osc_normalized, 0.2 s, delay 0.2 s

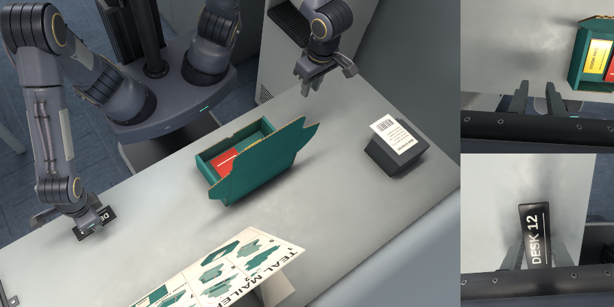R 370 -396 773, 0 0 -100, -100 -6 0, 39. L 432 250 940, 1 0 -100, 0 -100 0, 26. Base. Camera 814 -271 1689, -40 28 -88, 56 83 1

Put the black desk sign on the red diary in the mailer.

[0.064, 0.277, 0.169, 0.001, -0.003, 0.268, 1.00, -0.003, 0.000, 0.002, 0.000, 0.000, 0.000, 0.53, 0.000, 0.000, 0.000]
